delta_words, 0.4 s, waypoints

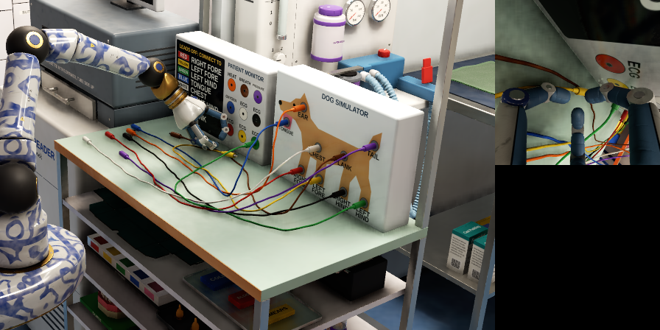R -35 812 1973, 69 71 -9, 56 -62 -55, 22, tips 0 -19 133, 17 10 133, -16 10 133. Base. Camera 842, 2 40 92, 100 -5 0

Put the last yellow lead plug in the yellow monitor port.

R left 46 down 3 near 18 tipnear 2 cw 6 tipleft 7 close 1t500499500i500500500m500500500 B500500500
